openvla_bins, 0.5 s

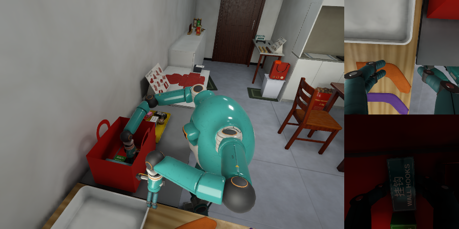R -244 329 1214, 14 84 53, -24 55 -80, 45, tips 0 -30 145, 12 32 147, -12 33 146. L -70 362 802, -3 82 57, 25 -55 80, 68, tips 0 43 146, 12 -42 147, -12 -42 147. Base. Camera 986, 3 -82 -57

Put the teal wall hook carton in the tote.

128 131 130 128 128 128 61 128 128 128 128 128 128 128 128 128 128 128 128 128 128 128 138 128 128 128 128 128 128 128 128 128 128 128 128
